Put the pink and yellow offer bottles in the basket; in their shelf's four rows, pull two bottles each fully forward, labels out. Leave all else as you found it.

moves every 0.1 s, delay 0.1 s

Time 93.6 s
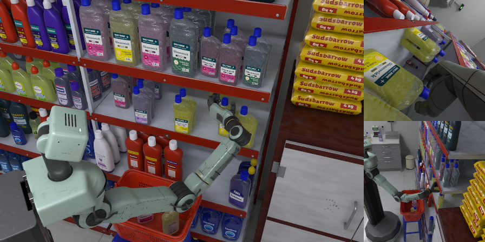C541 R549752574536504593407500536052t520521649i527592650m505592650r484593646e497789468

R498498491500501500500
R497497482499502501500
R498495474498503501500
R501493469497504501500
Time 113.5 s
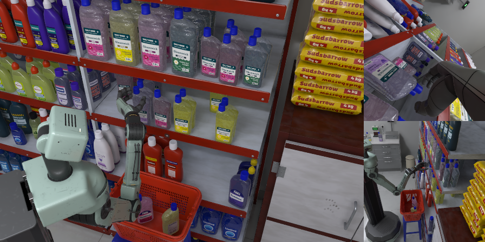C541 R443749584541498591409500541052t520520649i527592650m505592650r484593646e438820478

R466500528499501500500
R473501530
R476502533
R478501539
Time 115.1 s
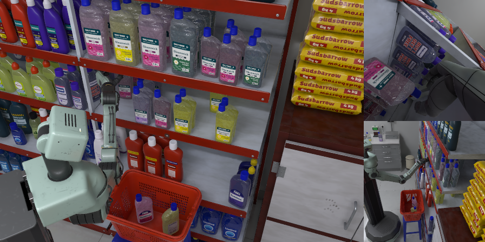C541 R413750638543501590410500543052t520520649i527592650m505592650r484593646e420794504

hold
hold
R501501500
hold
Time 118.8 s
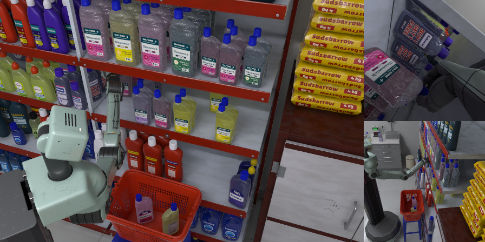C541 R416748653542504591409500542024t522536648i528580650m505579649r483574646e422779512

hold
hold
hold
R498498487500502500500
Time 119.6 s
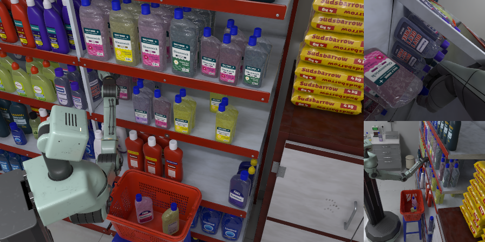C541 R414747643546504589411500546024t522536648i528580650m506579649r483574646e419788508

R498499456500508500500
R500499466500506500500
R499500477500504500500
R498504489
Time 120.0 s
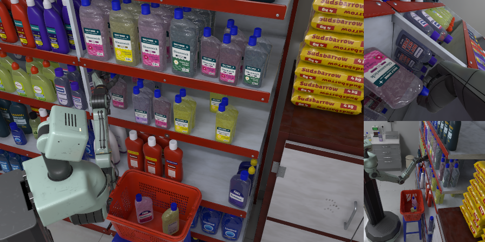C541 R413747625555503584416500555025t521536648i528580650m506579650r483574646e415800499

R497510498t499526491i499481494m500491497
R495510502t499510497i499493498m500497499
R493507502t500499500i500501500m500501500
R494502501r500501500
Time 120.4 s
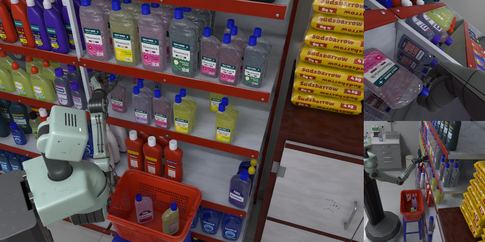C541 R412751623556504583417500556025t521536648i528580650m506580650r483574646e414803497

Rm500501500r500502500
Rt500500499i500501500
Rt500498500i500502500m500502500r500503500
Rt499492500i500506500m500506500r500508500
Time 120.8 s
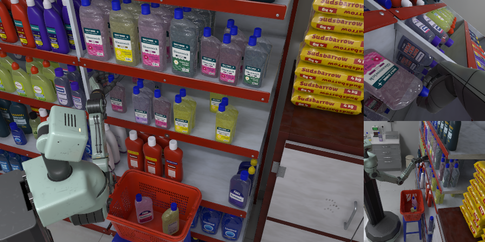C541 R410751623556503583417500556029t521534648i528582650m506582650r483576646e413803497

Rt499489500i499510499m500511499r500513500
Rt499489501r500514500
Ri499504500m500505500
hold
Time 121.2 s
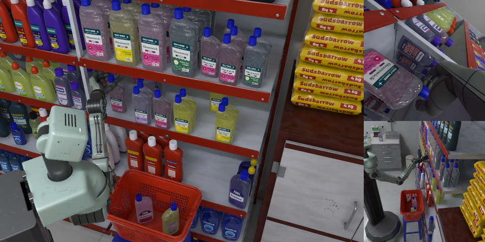C541 R410751623556503583417500556048t520524648i527592650m506591649r483588646e413803497

Rm500499500
hold
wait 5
R501501501
hold
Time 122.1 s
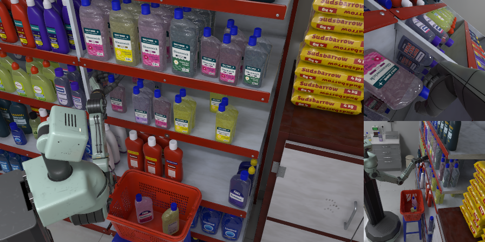C541 R410752623556503583417500556052t520520649i527592650m506592649r483593646e413803497

R500500500
hold
hold
R498498492500499500500
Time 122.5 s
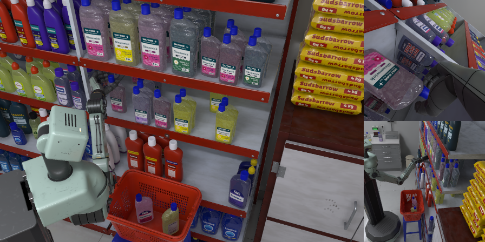C541 R410752624556503583417500556052t520520649i527592650m506592649r483593646e413803497

R496496485499497500500
R497494477499495501500
R503492471498495501500
R514494466497494501500
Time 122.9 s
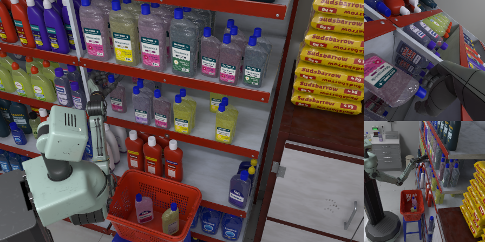C541 R409750616552505586414500552052t520520649i527592650m506592649r483593646e413805495

R525495462497494502500
R536497462497494502500
R541498465497495502500
R543500469497496502500
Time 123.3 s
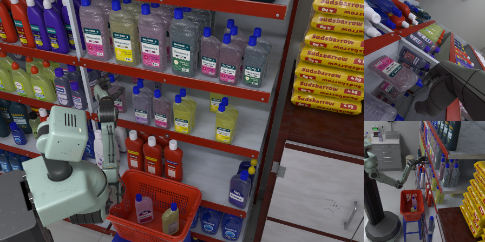C541 R420748599543509590410500543052t520520649i527592650m506592649r483593646e422810491

R542501473497496501500
R544501475497496501500
R548500477497495501500
R550499479498494501500
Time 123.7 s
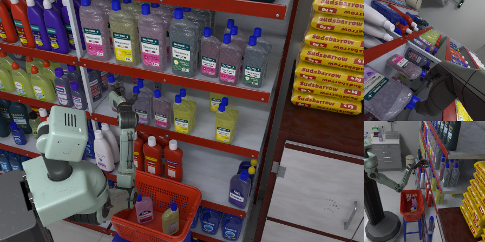C541 R439749587536514592407500537052t520520649i527592650m506592649r483593646e437813487

R549499482498494501500
R540500489498495500500
R529500495499496500500
R515501498
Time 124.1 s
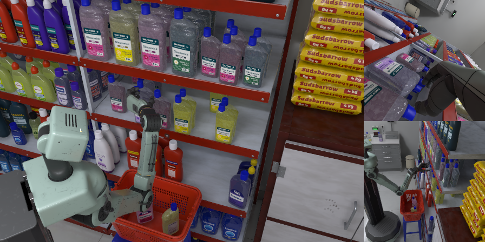C541 R457749581528516595404500528052t520520649i527592650m506592649r483593646e453811483

hold
hold
hold
R508502503498500501500
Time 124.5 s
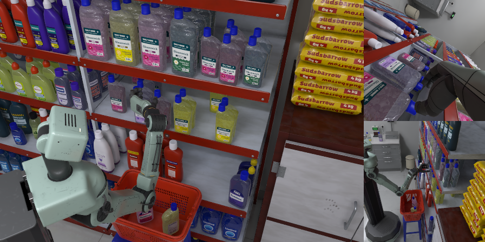C541 R459749580527516595404500527052t520520649i527592650m506592649r483593646e456811483

R517504507496499501500
R522504512496499501500
R522503515495499501500t500502500i500498500m500499501r501498500
R516501516t500505500i500494500m500496501r501494500
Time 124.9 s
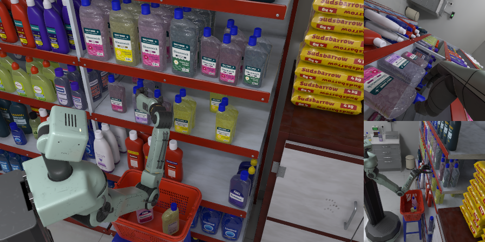C541 R467751584526522594403500526052t520521649i527592650m506592649r483593646e460808484

R510501514t500505500m500495500
R504501508499500500500t500501500i500499500m500499500
R501500502t500509498i500495499m500497499
Rt500501500i500499500m500498500
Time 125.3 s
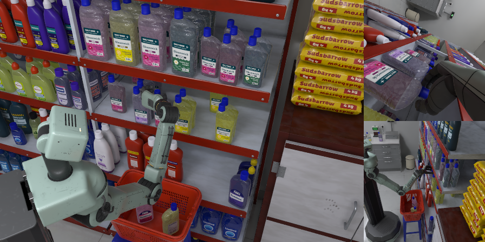C541 R470751589525524594403500525044t520525649i527587650m506588650r484587646e463803487

Rt500504500i500497500m500498500r500497500
Rt501513498i500492499m500495499r500494500
Rt500501500i500497500m500498500r500497500
Rt500502500m500495500r500495500
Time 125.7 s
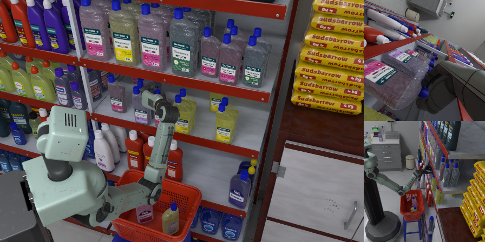C541 R470751589525524594403500525030t520534648i527582650m506584649r484583646e463803487

Rt499495501i500501500m500493501r500494500
Ri500501500m500496500
Rt500504499i500497499m500499499
Rt502519495i500489497m500497497
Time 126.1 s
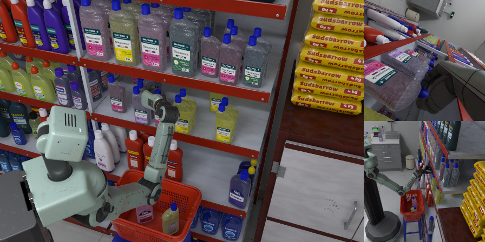C541 R470751589525524594403500525032t519530649i527583650m506580650r484577646e463803487

Rt503532490i500481495m500492497
Rt504533487i500480494m500490496
R500498500t503532488i499479494m500489497
R500493500i499478493m500488496r499499500
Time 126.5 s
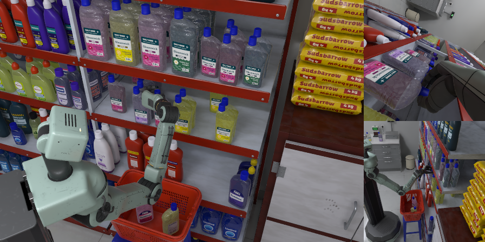C541 R470751589525524594403500525025t520536647i528581649m505581649r484576646e463803487

R499487500
R499483499
R500484498
R500488498
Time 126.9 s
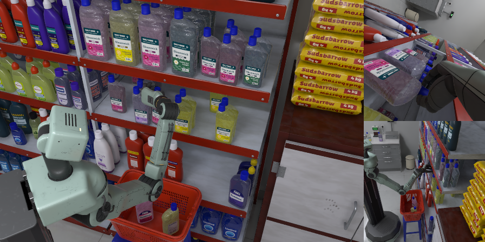C541 R470746590525525594403500525025t523536648i527581650m505579649r483575646e464800489

hold
hold
Rt499531488m501490496
hold
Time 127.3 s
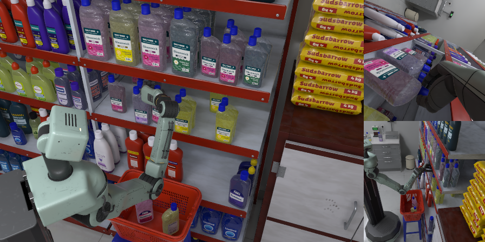C541 R470745589525525594403500526025t523536648i527581650m505579649r483575646e464799490

hold
hold
R500498498t498531488
hold
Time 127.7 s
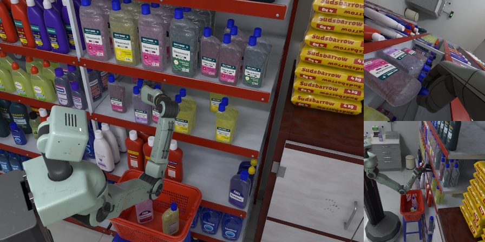C541 R470745589525524594403500525025t522536648i527581650m505579649r483575646e464799490

hold
hold
R498499489500501500500
R495499479
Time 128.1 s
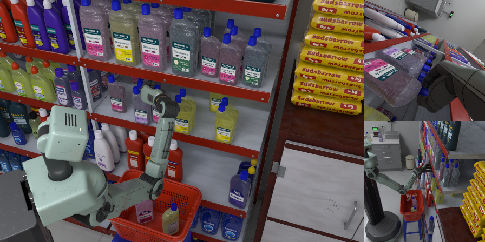C541 R470745589525525594403500526025t522536648i527581650m505579649r483575646e465799490

R491498474500501500500
R486498474
R481499481500499500500t497531488
R475499490500497500500
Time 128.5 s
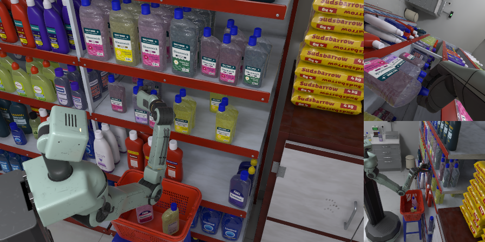C541 R466745578526524593404500527025t521536648i527581650m505580649r483575646e463803487

R467499498500497500500
R460499504500498500500
R456498509500498500500
R455498513
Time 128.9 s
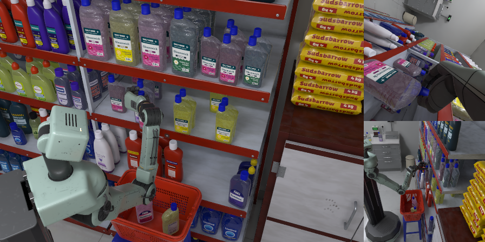C541 R450745578523524594403500523025t520536647i527581650m505580650r483575646e456805488

R457499515
R459499516
R460498517
R462498518
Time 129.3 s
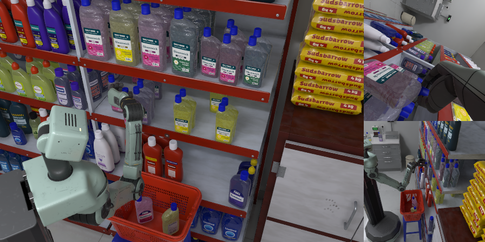C541 R431745586522525594403500523025t519536647i527581650m505580650r483575646e443805493

R464498522
R467499527
R472499532501497499500
R477499535501495499500
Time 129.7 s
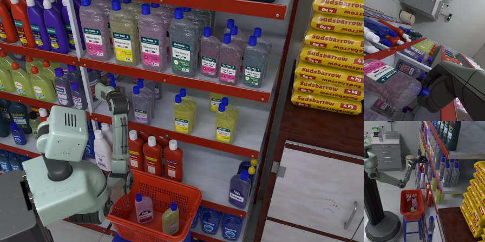C541 R416745597522525594403500522025t520536647i527581650m505580650r483575646e431802497

R485498529500496500500
R491498520500497500500
R496501510
R500506503501499500500
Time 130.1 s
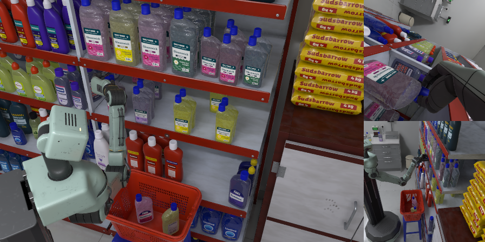C541 R409745609517525595401500517025t519536647i527581650m505580650r483575646e428797502

R500510500
R499513501t499523492i500483495m500491497
R495510502t500508498i500494499m500497499
R493507502t500499500i500501500m500501500
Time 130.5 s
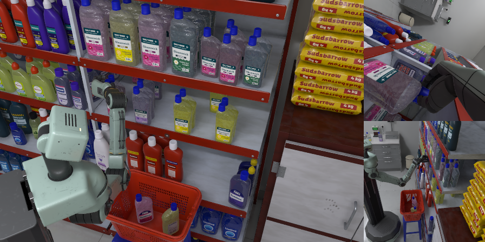C541 R408750611516524596401500517025t520536647i527581650m505580650r483575646e428799500

R495502500r500501500
Ri500501500m500501500r500502500
Rt500500499i500501500
Rt500498500i500503500m500503500r500504500
